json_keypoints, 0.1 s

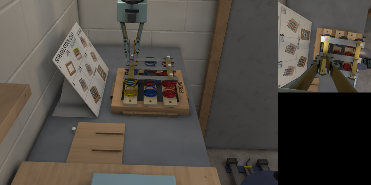R 760 -423 1044, 0 0 -100, -95 30 0, 14. Base. Camera 1049 647 1575, -24 -80 -55, -96 28 2
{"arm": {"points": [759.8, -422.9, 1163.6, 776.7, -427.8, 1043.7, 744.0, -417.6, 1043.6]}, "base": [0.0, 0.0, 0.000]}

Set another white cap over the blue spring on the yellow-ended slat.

{"arm": {"points": [759.7, -422.7, 1158.6, 769.9, -425.7, 1038.7, 750.8, -419.7, 1038.6]}, "base": [0.0, -0.1, 0.000]}
